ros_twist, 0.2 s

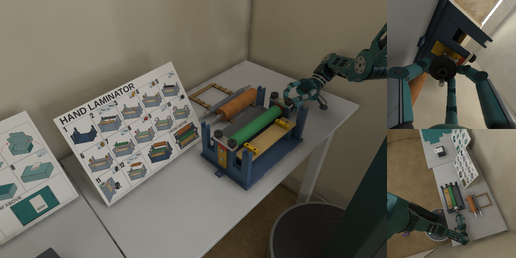R 310 185 93, -57 82 5, -3 -7 100, 46, tips 0 -55 153, 17 10 156, -17 10 157. Base. Camera -497 545 695, 75 1 -66, -5 -100 -7

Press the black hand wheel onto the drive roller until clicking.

twist: {linear: {x: -0.063, y: 0.004, z: -0.021}, angular: {x: 0.10, y: -0.19, z: 0.24}}
gripper: {position: 0.032}
thumb: {thumb_x: 0.000, thumb_y: 0.000, thumb_z: 0.000}
index: {index_x: 0.000, index_y: 0.000, index_z: 0.000}
middle: {middle_x: 0.000, middle_y: 0.000, middle_z: 0.000}
cmd_vel: {linear: {x: 0.000, y: 0.000}, angular: {z: 0.00}}
